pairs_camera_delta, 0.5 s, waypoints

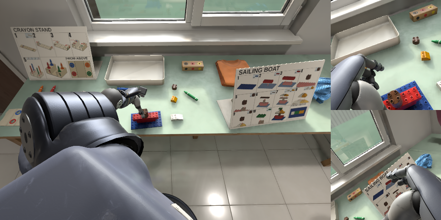R 369 -28 289, -53 -23 81, 77 -54 34, 96, tips 15 -12 123, 21 106 124, 4 106 125, -13 107 122, -28 104 102. L -103 -24 712, 34 51 79, 9 82 -57, 71, tips 15 12 123, 16 -104 124, 6 -44 74, -10 -40 66, -21 -39 59. Base. Head 49 54. Camera 1454, 0 -58 -81

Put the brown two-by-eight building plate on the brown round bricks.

R: position x=+0 y=+0 z=+0 | L: position x=-54 y=-4 z=+21 rotation rx=-0.5 ry=-1.9 rz=+3.4 grip=-11 thumb thumb_x=+0 thumb_y=-8 thumb_z=+2 index index_x=+0 index_y=+4 index_z=+1 middle middle_x=+0 middle_y=+0 middle_z=+0 little little_x=+0 little_y=+0 little_z=+0 | base forward=+0 left=+0 turn_left=+0.0
